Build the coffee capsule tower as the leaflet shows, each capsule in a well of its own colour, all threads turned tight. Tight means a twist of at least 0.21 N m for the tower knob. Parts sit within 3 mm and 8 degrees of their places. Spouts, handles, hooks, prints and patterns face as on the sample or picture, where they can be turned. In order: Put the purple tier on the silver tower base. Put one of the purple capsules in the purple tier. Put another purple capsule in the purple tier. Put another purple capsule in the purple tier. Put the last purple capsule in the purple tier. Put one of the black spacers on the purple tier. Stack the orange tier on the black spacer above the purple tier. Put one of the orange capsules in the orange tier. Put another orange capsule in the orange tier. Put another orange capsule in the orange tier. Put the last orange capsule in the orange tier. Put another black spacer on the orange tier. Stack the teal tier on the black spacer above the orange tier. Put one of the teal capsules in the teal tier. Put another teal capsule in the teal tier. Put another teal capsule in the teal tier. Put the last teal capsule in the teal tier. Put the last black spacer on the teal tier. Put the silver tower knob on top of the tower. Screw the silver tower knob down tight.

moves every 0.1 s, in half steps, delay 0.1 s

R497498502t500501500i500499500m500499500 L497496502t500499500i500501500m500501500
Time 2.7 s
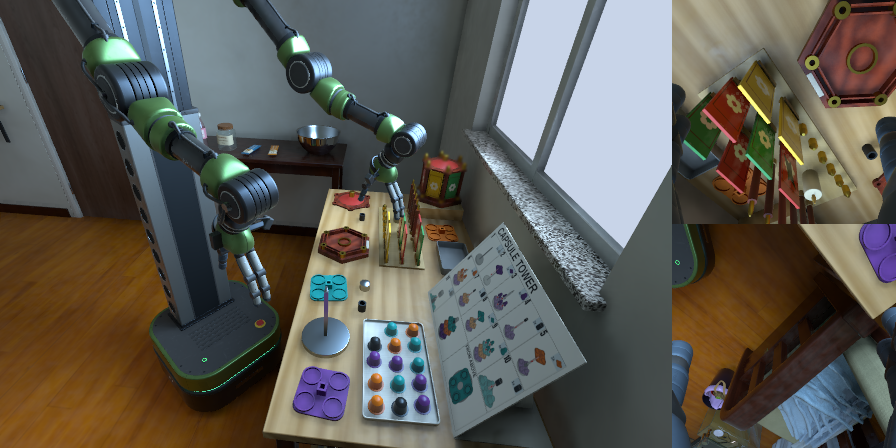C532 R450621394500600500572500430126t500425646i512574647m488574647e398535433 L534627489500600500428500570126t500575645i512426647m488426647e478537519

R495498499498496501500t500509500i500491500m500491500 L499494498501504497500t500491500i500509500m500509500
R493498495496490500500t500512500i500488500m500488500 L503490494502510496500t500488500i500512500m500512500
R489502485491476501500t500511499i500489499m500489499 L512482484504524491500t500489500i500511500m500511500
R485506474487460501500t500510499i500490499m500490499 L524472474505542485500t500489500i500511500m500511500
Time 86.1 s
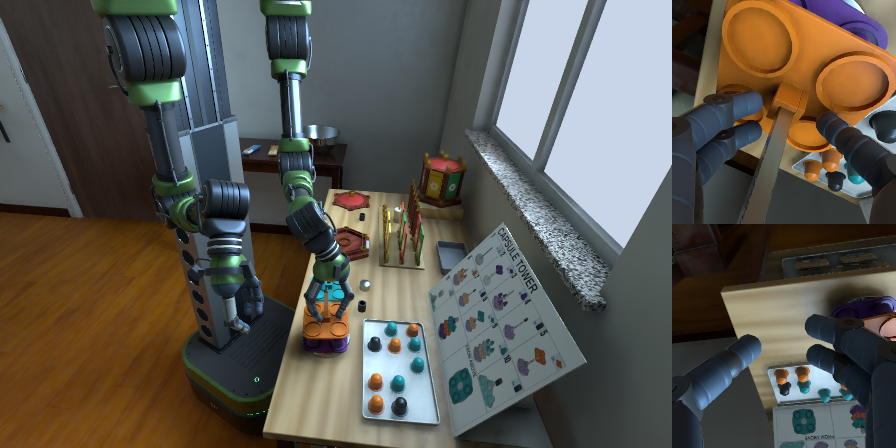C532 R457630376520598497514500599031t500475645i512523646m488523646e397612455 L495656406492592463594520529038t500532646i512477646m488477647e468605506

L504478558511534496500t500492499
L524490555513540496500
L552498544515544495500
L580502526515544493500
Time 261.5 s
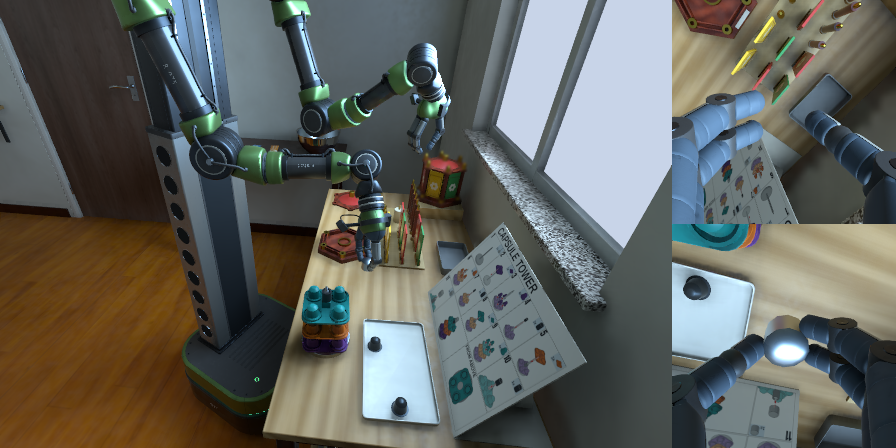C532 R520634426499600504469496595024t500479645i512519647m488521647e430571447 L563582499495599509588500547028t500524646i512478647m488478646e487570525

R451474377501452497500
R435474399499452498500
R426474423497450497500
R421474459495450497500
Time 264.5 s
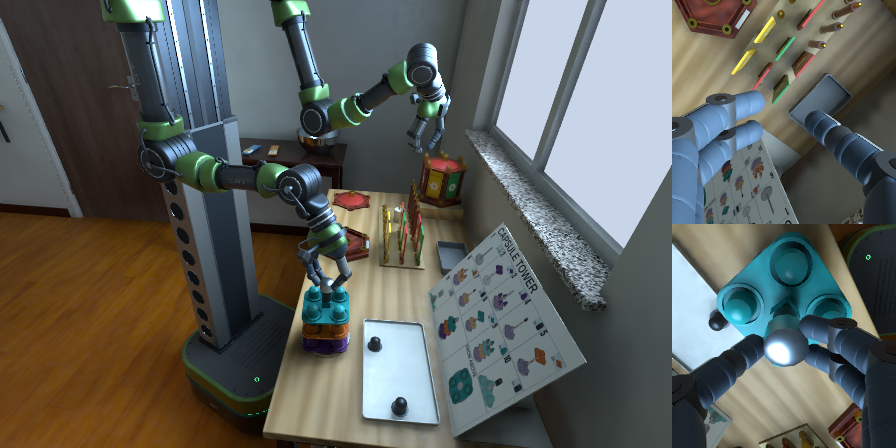C532 R495632406500600500417500556024t500479645i512519647m488521647e400575449 L563582498495599509588500547028t500524646i512478647m488478646e487570525

R501504502500542500500
R499502504500572500500
R501502504500598500500
R501502504500616500500
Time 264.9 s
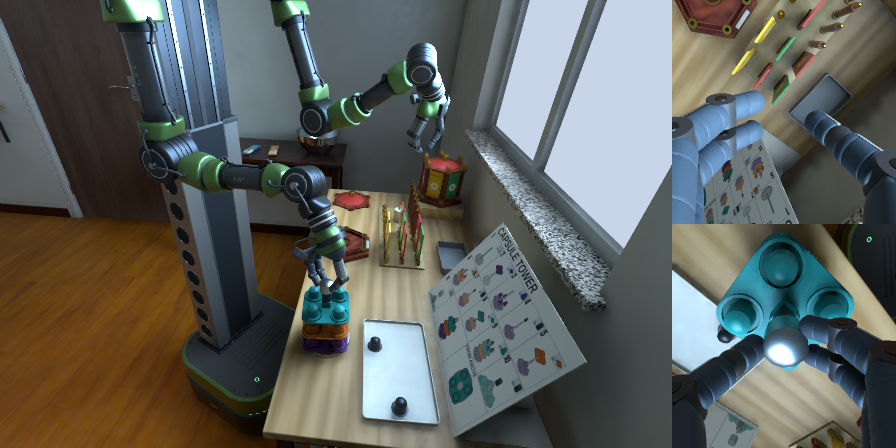C532 R495632406500600500434500575024t500479645i512519647m488520647e401575449 L563582498495599509588500547028t500524646i512478647m488478646e487570525

R503502503500624500500
R505502503499628498500
R505502503497628499500
R507500502498628501500 L501500502
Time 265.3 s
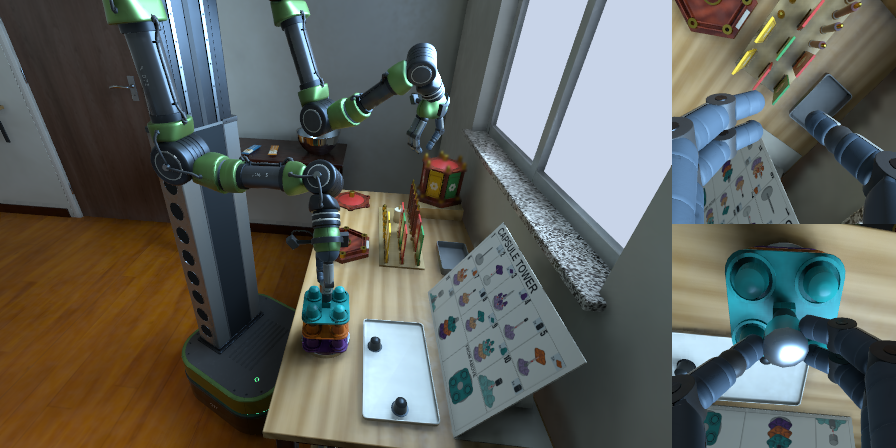C532 R495632406501600501497499600024t500479645i512519647m488520647e409575446 L563582498495599509588500547028t500524646i512478647m488478646e487570525

R506500500498624501500
R506500500500608500500
R506502500500584500500
R504502499500554500500
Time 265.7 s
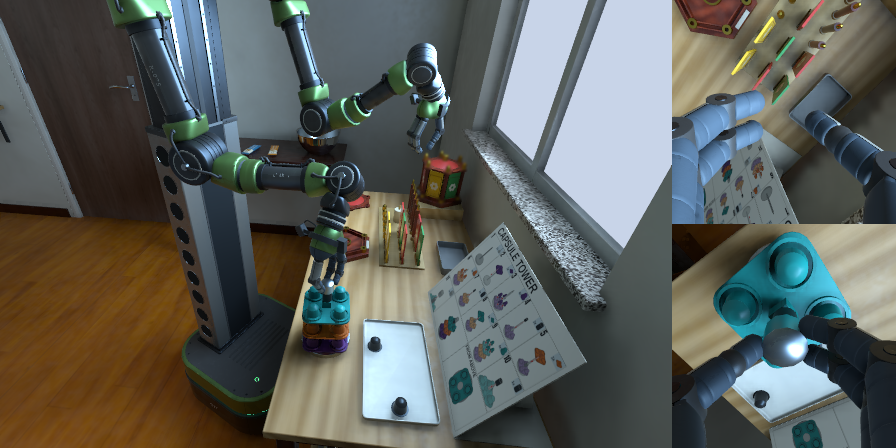C532 R495632406501600500559500581024t500478645i512518646m488519647e421573443 L563582499495599509588500547028t500524646i512478647m488478646e487570525

R504502499
hold
hold
hold
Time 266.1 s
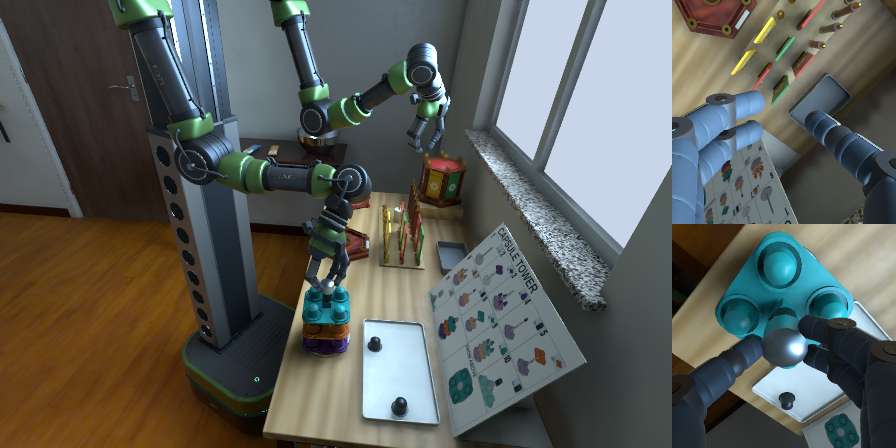C532 R495632406500600500572500570024t500478645i512518646m488519647e424573442 L563582499495599509588500547028t500524646i512478647m488478646e487570525

R504502499500502500500t500507498i500496499m500495498 L494508494499498503500t500499500
R504502499500504500500t500502500i500499500m500498500 L487522487494494506500
Rt500499500i500501500m500501500 L476546472487488513500
R504502499501500497500t500498500i500502500m500503500 L463566459481484519500
